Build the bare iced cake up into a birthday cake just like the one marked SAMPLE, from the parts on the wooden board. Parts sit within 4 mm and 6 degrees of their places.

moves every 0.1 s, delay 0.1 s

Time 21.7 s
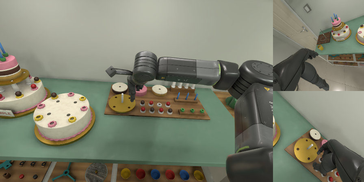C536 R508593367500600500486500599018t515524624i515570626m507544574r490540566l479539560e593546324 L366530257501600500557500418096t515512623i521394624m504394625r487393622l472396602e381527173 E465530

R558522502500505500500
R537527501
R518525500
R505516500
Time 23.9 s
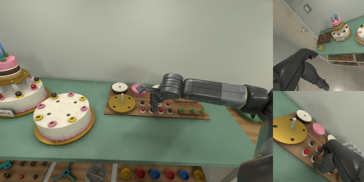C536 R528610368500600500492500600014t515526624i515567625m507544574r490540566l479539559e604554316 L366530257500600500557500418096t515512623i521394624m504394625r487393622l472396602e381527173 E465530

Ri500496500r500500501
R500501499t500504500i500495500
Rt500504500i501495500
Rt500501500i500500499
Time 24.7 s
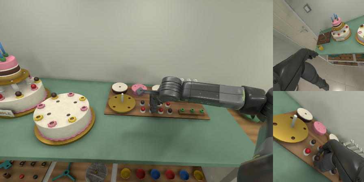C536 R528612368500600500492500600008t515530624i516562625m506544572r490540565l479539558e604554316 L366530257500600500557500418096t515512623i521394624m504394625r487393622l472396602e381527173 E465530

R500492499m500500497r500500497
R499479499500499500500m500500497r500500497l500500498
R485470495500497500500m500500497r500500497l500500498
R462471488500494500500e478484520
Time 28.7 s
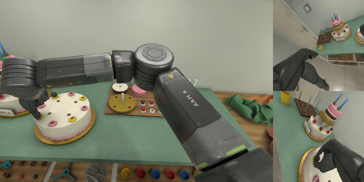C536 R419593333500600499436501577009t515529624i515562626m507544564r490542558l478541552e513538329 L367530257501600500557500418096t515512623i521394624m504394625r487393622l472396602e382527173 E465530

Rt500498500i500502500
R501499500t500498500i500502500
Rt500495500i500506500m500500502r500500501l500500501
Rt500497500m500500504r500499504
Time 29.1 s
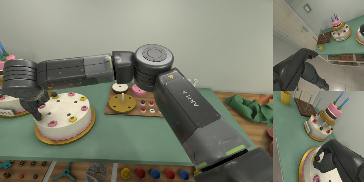C536 R419594333500600499436501577012t515527624i516565626m507544564r490541558l478541552e513539329 L367530257501600500557500418096t515512623i521394624m504394625r487393622l472396602e382527173 E465530

Rm500500506l501498505
R501497499m500500506
R501488499m499500505r500500502l500500503
R504477500501501500500t500499500m499500502r500500502l500500503
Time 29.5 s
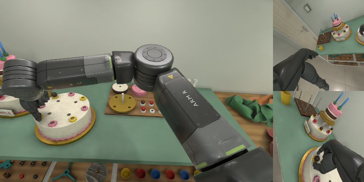C536 R419593333500600499436501577017t515524624i516569626m507544571r490540562l479539557e513538329 L367530257501600500557500418096t515512623i521394624m504394625r487393622l472396602e382527173 E465530

R520477508501503500500m500500502r500500502l500500502
R539484516500506500500m500500502r500500502
R555495523499508500500r500500502
R563502526500509500500r500500502l501500501
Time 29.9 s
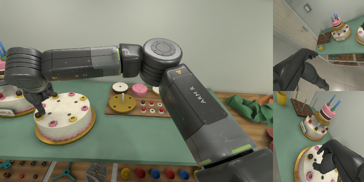C536 R428586337500600500440500580018t515524624i516570626m506544574r490540565l478539559e525534333 L367530257501600500557500418096t515512623i521394624m504394625r487393622l472396602e382527173 E465530

R565507527500510500500e556501512
R563508526500511500500e554503508
R563507526500511500500e555503504
R563507526500512499500
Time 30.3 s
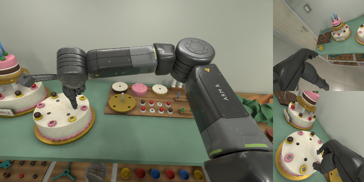C537 R453589348499600500452499588018t515524624i516570626m506544574r490540566l479539560e547535336 L367530257501600500557500418096t515512623i521394624m504394625r487393622l472396602e382527173 E465530

R564507526500512499500
R564508527499512500500
R564507527500512500500
R564508526500512499500
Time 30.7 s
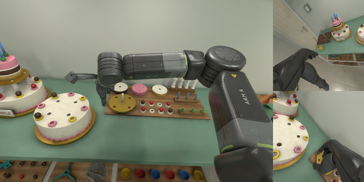C536 R478592359499600500467500595018t515524624i516570626m506544574r490540566l479539560e569540334 L366530257501600500557500418096t515512623i521394624m504394625r487393622l472396602e382527173 E465530

R564508526500512499500
R563507526500511500500 L501499499
R564507526500510500500e544512480
R564508526500509500500
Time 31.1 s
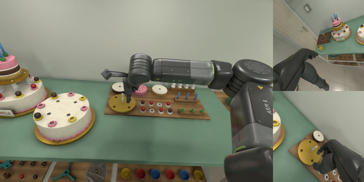C536 R503596369500600500483500598018t515524624i516570626m506544574r490540566l479539560e588545327 L366530257501600500557500418096t515512623i521394624m504394625r487393622l472396602e381527173 E465530

R560510525500508500500
R554513522500507499500
R537517515
R519519508
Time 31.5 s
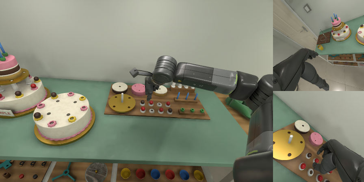C536 R525600379500600500493500600018t515524624i516570626m506544574r490540566l479539560e600551319 L366530257500600500557500418096t515512623i521394624m504394625r487393622l472396602e381527173 E465530

R506513502
R501505500
hold
R500499499
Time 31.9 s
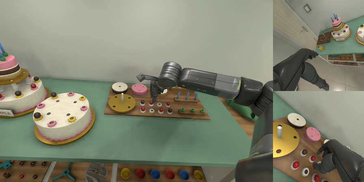C536 R528605380500600500493500600018t515524624i516570626m506544574r490540566l479539560e601552319 L366530257500600500557500418096t515512623i521394624m504394625r487393622l472396602e381527173 E465530

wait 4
R499499499
hold
R499499499
hold
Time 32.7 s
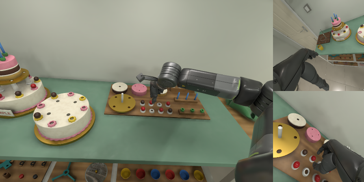C536 R528605380500600500493500600018t515524624i516570626m506544574r490540566l479539560e600552319 L366530257500600500557500418096t515512623i521394624m504394625r487393622l472396602e381527173 E465530

hold
hold
R499506500
R499513502t500502500i499498499
R499516502t500503500i500495499l500500499
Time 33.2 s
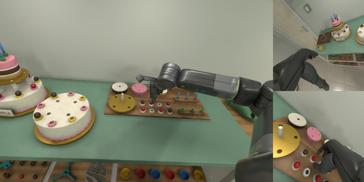C536 R528608380500600500493500600017t515524624i515569626m506544574r490540566l479539560e600552319 L366530257500600500557500418096t515512623i521394624m504394625r487393622l472396602e381527173 E465530

R500513501t500505499i500493498m500500497r500500497l500500498
R500508499t500503500i500496500m500500501r500501500l499500500
R500503499t500503501m500500501r500500501l500500501
Rt500502501i500504501
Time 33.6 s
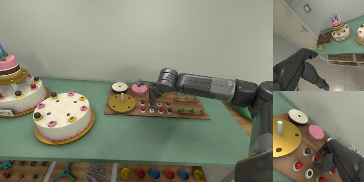C536 R527612381500600500493500600011t515528624i515565625m506543574r490540566l478539559e599553320 L366530257500600500557500418096t515512623i521394624m504394625r487393622l472396602e381527173 E465530

Rt500504500
Rt500506500
hold
Rt500502499i500497499
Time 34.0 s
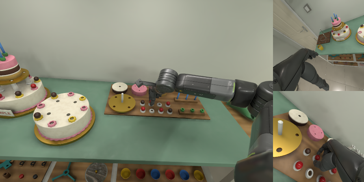C536 R527612381500600500493500600007t515533625i516568626m506544574r490540566l479539560e599553320 L366530257500600500557500418096t515512623i521394624m504394625r487393622l472396602e381527173 E465530

Rt500505498i500491498m500500498r500500498l500500498
Rt500506498m500500497r500500497l501500497
R500492499m500500497r500500497
R500480499500499501500i501495499m500500497r500500497l501501497
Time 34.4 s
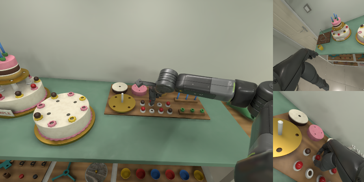C536 R527611380500600500493500600005t515534624i515564625m506544571r490540563l479539557e599553320 L366530257500600500557500418096t515512623i521394624m504394625r487393622l472396602e381527173 E465530

R491470497500498501500t501507498m500500497r500500497
R475466492500496500500m500500497r500500497l500500498e489486509
R457470486500494499500m500500497r500500497l500500498e475482517
R443478482500492499500e466481522
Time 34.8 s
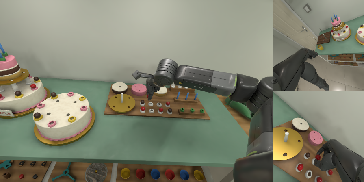C536 R518599378500600500488500599005t515535624i516565625m506544568r490540560l479540554e595548323 L366530257500600500557500418096t515512623i521394624m504394625r487393622l472396602e381527173 E465530

R435486480500491500500m500500497r500501498l500501498e458483524
R434490480500491500500e454484522
R434490480500490500500e451485520
R434489480500489501500t500505499m500501499r500502499
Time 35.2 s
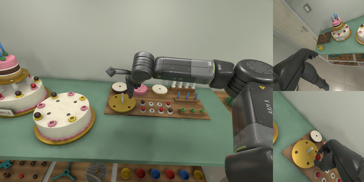C536 R493595370501600500476500597005t515535624i516565625m506544565r490541558l479541552e577542332 L366530257500600500557500418096t515512623i521394624m504394625r487393622l472396602e382527173 E465530

R435489480500489501500
R434488480500489501500
R434489479500489500500
R435490479500489500500
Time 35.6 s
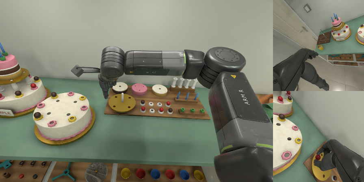C537 R466590362500600500461500592006t515534624i516565625m506545564r490542557l479541552e555538336 L366530257500600500557500418096t515512623i521394624m504394625r487393622l472396602e382527173 E465530

R436490480501490501500e443490498
R435489480501490501500e441491494
R434489480500490501500
R435490480500491501500
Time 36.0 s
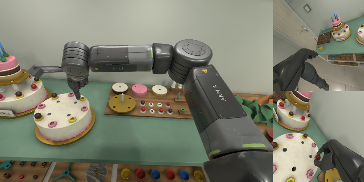C536 R439587355501600500449500586006t515534624i516565625m506545564r490542557l479541552e532535334 L366530257500600500557500418096t515512623i521394624m504394625r487393622l472396602e382527173 E465530

R437491481500493501500
R440494481501494501500
R452501485501495501500
R473511491
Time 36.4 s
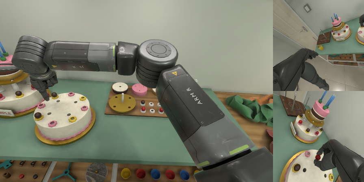C536 R416585347500600500441500581006t515534624i516565625m506545564r490542557l479541552e511536327 L367530257501600500557500418096t515512623i521394624m504394625r487393622l472396602e382527173 E465530

R491514497
R499508500
Rt501506498i500494499
hold
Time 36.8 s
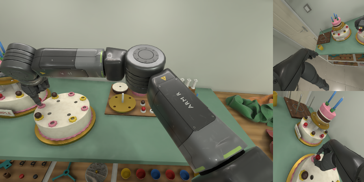C536 R413589346500600500441500580006t515534624i515565625m506545564r490542557l479541552e508538326 L367530257500600500557500418096t515512623i521394624m504394625r487393622l472396602e382527173 E465530

hold
hold
R502499500
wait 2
R503499500
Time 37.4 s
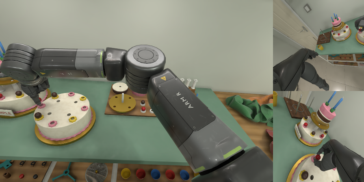C536 R413589347500600500441499581005t515535624i515565625m506545564r490542557l479541552e508538326 L367530257501600500557500418096t515512623i521394624m504394625r487393622l472396602e382527173 E465530

R503499501
hold
hold
hold
R501505499
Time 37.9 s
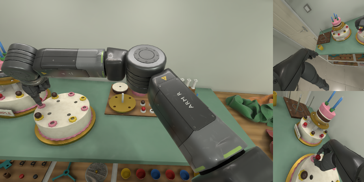C536 R413589347500600500441499581005t515535624i515565625m506545564r490542557l479541552e508538326 L367530257501600500557500418096t515512623i521394624m504394625r487393622l472396602e382527173 E465530

R500511498t500504499i501495499
R500511498t500501500i500498500
R501505499t500499500i500501500
Rt500499500i500501500
